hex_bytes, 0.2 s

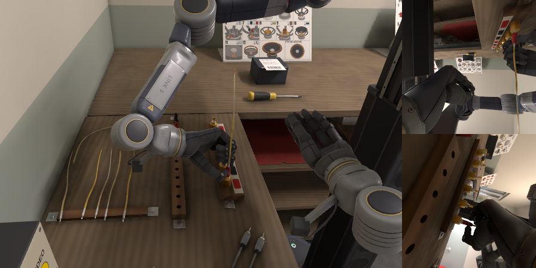R 82 434 503, 79 50 -36, 41 0 91, 6, tips 17 32 106, 18 63 108, 6 43 74, -10 40 66, -21 39 60. L 187 297 496, -46 -46 76, -39 -66 -64, 0, tips 15 -41 123, 22 -51 126, 4 -50 125, -12 -51 122, -27 -53 109. Base. Camera 493, 2 56 83, 100 -3 0

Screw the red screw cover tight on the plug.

800800800800800800EE4800800800800800800800800800800800800800800800800800800800800800FFF800800800800800800800800800800800800800800800800800800
